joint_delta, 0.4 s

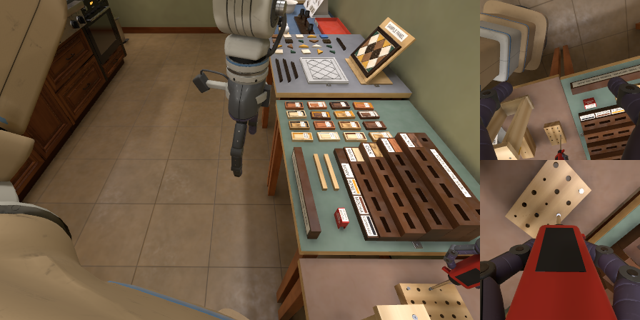R joints 90 21 -128 57 -56 20 61, 487 -317 170, 0 1 -100, 33 94 1, 34, tips 0 -27 145, 0 24 146. L joints 123 25 -102 107 -83 29 7, 360 195 423, 0 -1 -100, 96 28 -1, 100, tips 0 59 146, 0 -58 146. Torso joints 651. Base. Camera 84 41 739, 57 35 -74, 52 -86 0

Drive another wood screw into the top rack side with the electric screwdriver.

R494498499494504501499485t500539481i500448466 L500499499498500500498499t500500500i500500500 B500500500
